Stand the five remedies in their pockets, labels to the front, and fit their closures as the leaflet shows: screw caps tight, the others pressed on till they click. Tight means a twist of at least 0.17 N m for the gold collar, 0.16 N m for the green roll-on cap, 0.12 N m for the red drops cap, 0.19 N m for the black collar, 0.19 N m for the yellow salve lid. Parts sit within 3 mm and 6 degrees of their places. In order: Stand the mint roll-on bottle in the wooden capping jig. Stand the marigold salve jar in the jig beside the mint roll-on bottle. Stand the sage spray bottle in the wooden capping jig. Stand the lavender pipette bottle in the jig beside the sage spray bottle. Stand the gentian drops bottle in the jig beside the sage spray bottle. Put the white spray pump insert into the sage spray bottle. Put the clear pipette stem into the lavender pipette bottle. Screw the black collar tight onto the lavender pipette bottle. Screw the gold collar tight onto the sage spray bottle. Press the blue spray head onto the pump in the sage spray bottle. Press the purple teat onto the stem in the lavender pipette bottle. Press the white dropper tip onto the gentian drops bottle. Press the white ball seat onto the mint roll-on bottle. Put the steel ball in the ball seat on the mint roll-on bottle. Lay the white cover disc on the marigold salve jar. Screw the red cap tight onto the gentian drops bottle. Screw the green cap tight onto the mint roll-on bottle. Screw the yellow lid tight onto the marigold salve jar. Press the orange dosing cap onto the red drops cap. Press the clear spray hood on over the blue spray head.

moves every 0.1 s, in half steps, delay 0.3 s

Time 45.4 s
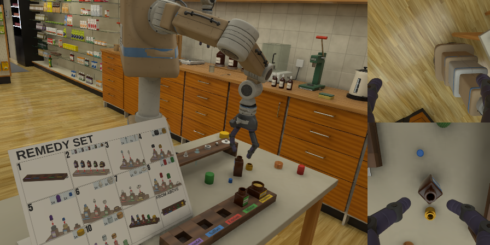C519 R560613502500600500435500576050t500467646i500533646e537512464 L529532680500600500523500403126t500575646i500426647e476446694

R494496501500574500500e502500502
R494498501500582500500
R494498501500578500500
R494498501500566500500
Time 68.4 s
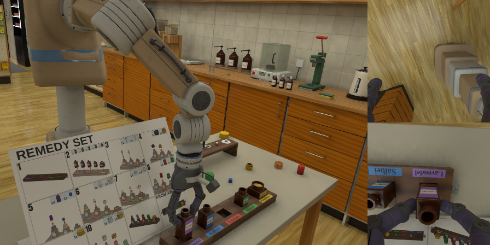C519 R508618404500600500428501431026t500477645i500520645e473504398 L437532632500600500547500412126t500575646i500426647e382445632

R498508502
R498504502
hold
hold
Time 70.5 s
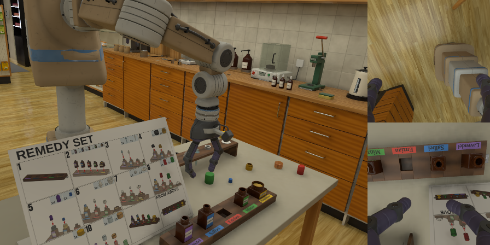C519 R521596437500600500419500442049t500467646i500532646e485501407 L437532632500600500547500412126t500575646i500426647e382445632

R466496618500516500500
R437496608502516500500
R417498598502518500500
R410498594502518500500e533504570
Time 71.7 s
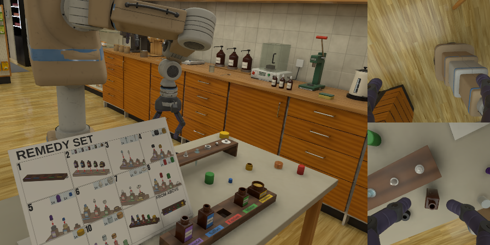C519 R487604505500600499403500477049t500467646i500532646e508509461 L437532632500600500547500412126t500575646i500426647e382445632

R497526504
R498514498502500498500
R498502498
hold
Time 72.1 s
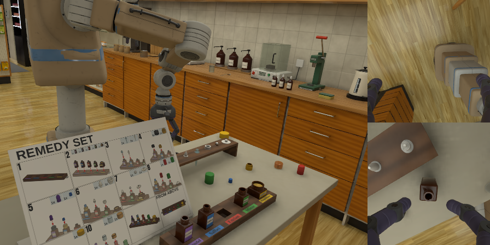C519 R486612509500600499402500481049t500467646i500532646e506516467 L437532632500600500547500412126t500575646i500426647e382445632

hold
hold
hold
R499498496
hold
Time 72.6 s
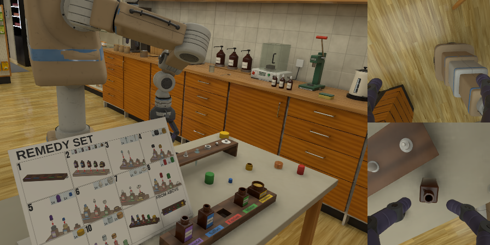C519 R486612509500600500402500481049t500467646i500532646e506517467 L437532632500600500547500412126t500575646i500426647e382445632

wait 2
R498510498500504500500t500504500i500496500
R498524498500506500500
R498528498t500502500i500498500
R496526497t500508498i500488498
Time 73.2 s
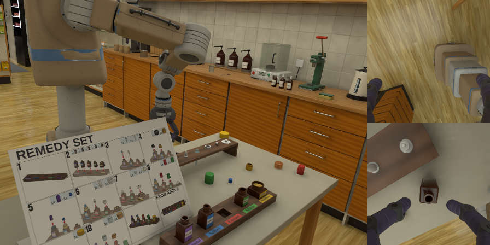C519 R486613508500600500402500481049t500467646i500532646e506517467 L437532632500600500547500412126t500575646i500426647e382445632

R498526498t500504499i500496499
R498526498t500509498i500489498
R498518498t500503501i500498501
R498508498t500499501i500503501
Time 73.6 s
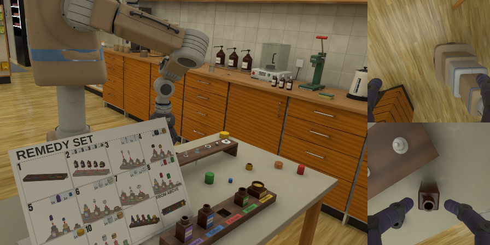C519 R486619508500600499401500483034t500474645i500525646e505522467 L437532632500600500547500412126t500575646i500426647e382445632

R498504498t500504499i500493498
Rt500512495i500481493
Rt500518493i500473489
Ri500476490
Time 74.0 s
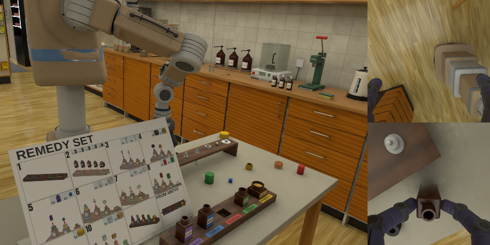C519 R486623508500600500401500483031t500476646i500524646e504524467 L437532632500600500547500412126t500575646i500426647e382445632

R498496500t500518494i500475490
R498492500
R498480498
R501464494500504500500i500474490
R502442488500516500500
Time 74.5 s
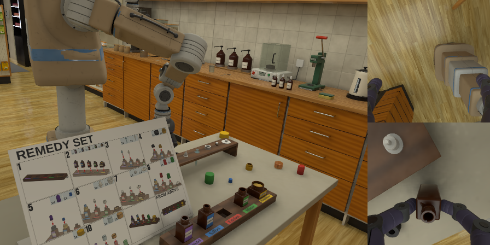C519 R486623508500600500401500483026t500478645i500521645e504523467 L437532632500600500547500412126t500575646i500426647e382445632

R506422481500530500500e517446477
R516408462500548500500e517432458
R526400444500564502500e513416435
R535408427500570502500e504406417
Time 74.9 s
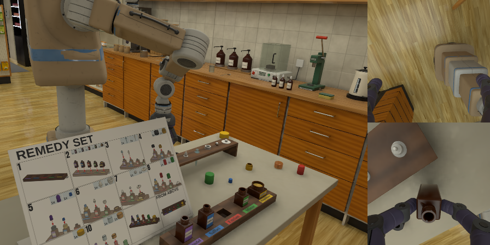C519 R486614507500600500400500491026t500478645i500521646e507516464 L437532632500600500547500412126t500575646i500426647e382445632

R544418415500574502500e489420402 Le506502499
R554430407500578502500e474442389
R561446402498578502500e463472389
R567460401498576502500e457490398
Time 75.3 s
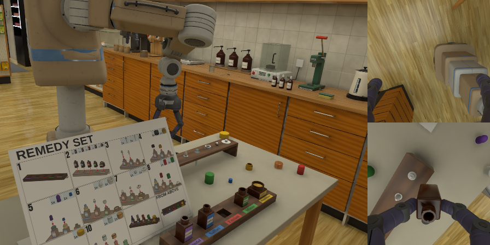C519 R494592491500600501410500545026t500478645i500521646e507498445 L437532632500600500547500412126t500575646i500426647e382445632

R572472398498576500500
R572488398498576500500
R572500396498578500500
R571516400498576500500
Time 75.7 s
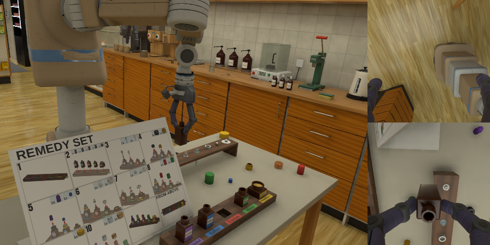C519 R509583470500600501449499586026t500478645i500521646e498494422 L437532632500600500547500412126t500575646i500426647e382445632

R568532406498574498500
R565552409498576498500
R557566420498576498500
R546574436498574498500
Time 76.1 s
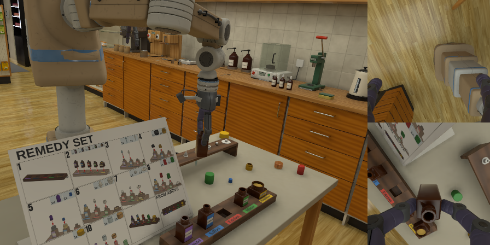C519 R523586451499600501498499600026t500478645i500521646e491498413 L437532632500600500547500412126t500575646i500426647e382445632

R532576453498568498500
R518570471498556498500
R509560486498540498500
R503544495499524496500e511520518
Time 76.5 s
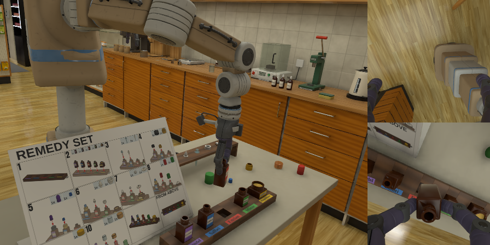C519 R535601435498600501552500586026t500478645i500521646e493504416 L437532632500600500547500412126t500575646i500426647e382445632

R498528500498510498500
R498512502
hold
R498496502
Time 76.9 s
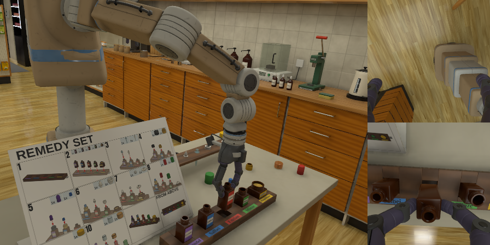C519 R537613431499600500573500569026t500478645i500521646e496509420 L437532632500600500547500412126t500575646i500426647e382445632

R496496501500500498500
hold
hold
hold
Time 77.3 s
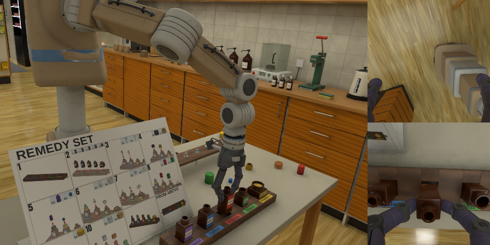C519 R537614431499600500573500569026t500478645i500521646e496509420 L437532632500600500547500412126t500575646i500426647e382445632

hold
R497494504
hold
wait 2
R495502503
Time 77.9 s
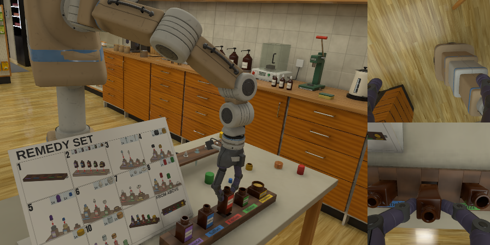C519 R537614432500600500573500569026t500478645i500521646e495509420 L437532632500600500547500412126t500575646i500426647e382445632

R495508503
R496512501
R496516501
R498514502
R498514502
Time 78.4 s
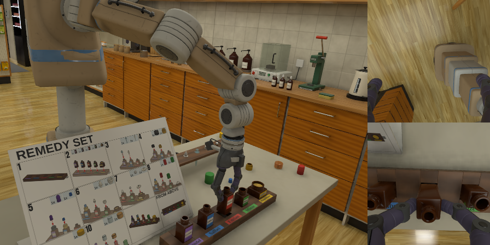C519 R537616432500600500573500569026t500478645i500521646e496511421 L437532632500600500547500412126t500575646i500426647e382445632

R498510502
R496508501
R496504501
hold
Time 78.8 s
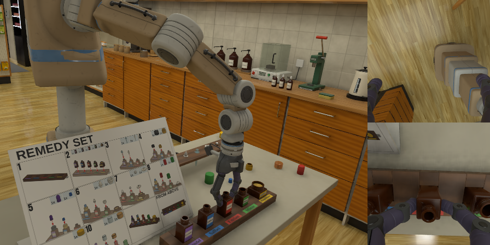C519 R537620432500600500573500569026t500478645i500521646e496513423 L437532632500600500547500412126t500575646i500426647e382445632

hold
Rt500513495i500480492
R498494502t500505499i500493498
R498492502t500499500i500501500
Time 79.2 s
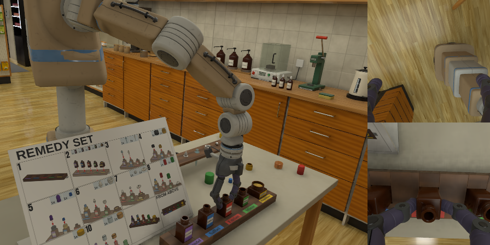C519 R537621432500600500573500569026t500478645i500521646e497514423 L437532632500600500547500412126t500575646i500426647e382445632

R496490499t500497500i500503500
R496476499t500495500i500505500
R496460501t500501500i500498500
R495442505t500509498i500488497
R489430516500494500500t500516495i500478493
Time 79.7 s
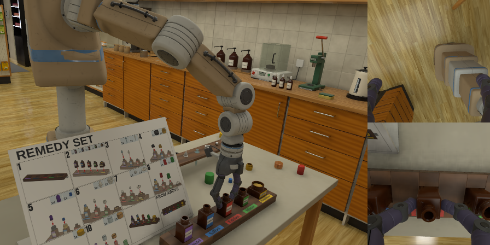C519 R537619432500600500573500569033t500475646i500524646e496512422 L437532632500600500547500412126t500575646i500426647e382445632

R474434546500478500500t500502500i500497500
R458452575500462500500t500494502i500509503
R445468599500446502500e511480515
R439484612500436502500
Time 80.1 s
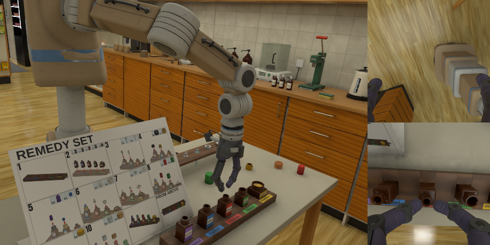C519 R535606437501600501568499574008t500486643i500510642e493506416 L437532632500600500547500412126t500575646i500426647e382445632

R438494614500434502500
R434498617500432502500
R430498614500434500500
R425500607500434500500e536506577
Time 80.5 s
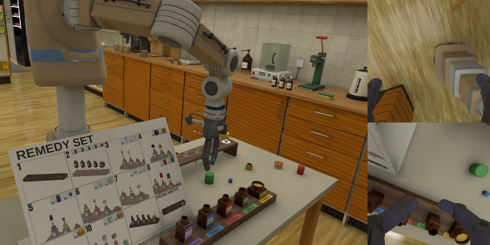C519 R523602459501600500529500596028t500477646i500522646e497503422 L437532632500600500547500412126t500575646i500426647e382445632

R424510593500434502500e532508582
R427522577500434502500
R442532556502440500500
R456536536502450500500
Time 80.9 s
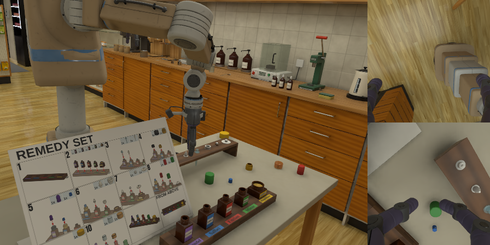C519 R508603482501600499479501598029t500477646i500522646e505505438 L437532632500600500547500412126t500575646i500426647e382445632

R474534519502468500500
R488526508500486500500
R498512500500496500500
hold
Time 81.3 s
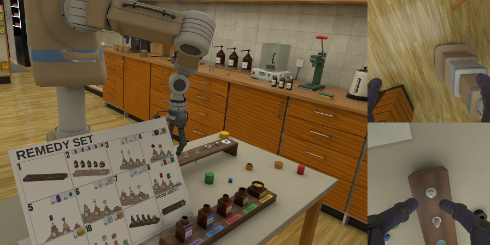C519 R498611492500600500445500584029t500477646i500522646e507511448 L437532632500600500547500412126t500575646i500426647e382445632

hold
hold
hold
hold
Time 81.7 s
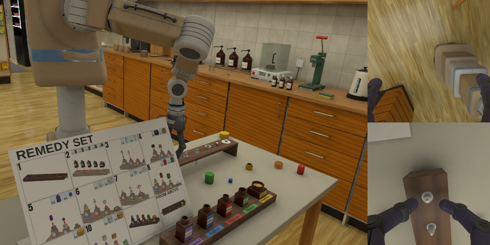C519 R498613492500600500444500583029t500477646i500522646e507512449 L437532632500600500547500412126t500575646i500426647e382445632

R498498498
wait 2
R498498498
hold
R498500498t500504500i500496500
R498508498
R500518498t500504500i500496500
R500516498t500504500i500496500
R498508500t500504500i500496500
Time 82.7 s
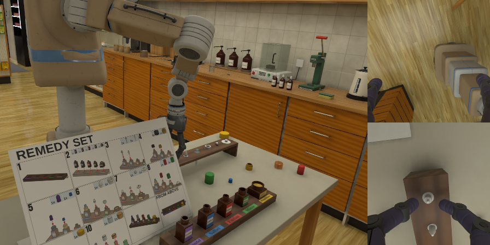C519 R498614491500600500444500583023t500480646i500520646e506513448 L437532632500600500547500412126t500575646i500426647e382445632

R498502500t500504500i500496500
Rt500504500i500496500
Rt500504500i500496500
Rt500504500i500496500
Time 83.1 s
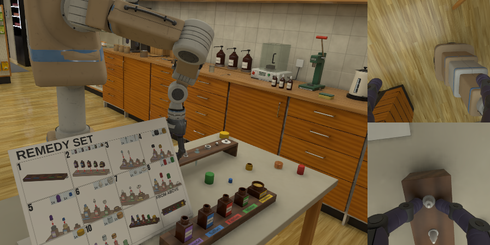C519 R498617491500600500444500583014t500485646i500516646e506514449 L437532632500600500547500412126t500575646i500426647e382445632

R498496500t500499500i500499500
R498494500t500503499i500495498
R498482500t500507497i500489495
R498468498t500510496i500486494
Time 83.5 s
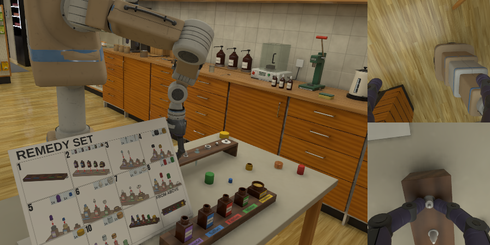C519 R498617491500600500444500583010t500487646i500513647e506514449 L437532632500600500547500412126t500575646i500426647e382445632

R498454498
R498444500e505462497
R496440499e505458497
R498438498
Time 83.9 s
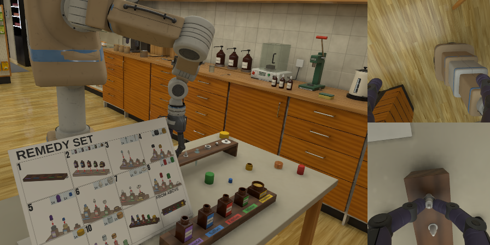C519 R498609491500600500444500583007t500488645i500512646e506511447 L437532632500600500547500412126t500575646i500426647e382445632

R508428491500504500500
R518424481500510502500
R537430460500518502500
R553448439498526500500
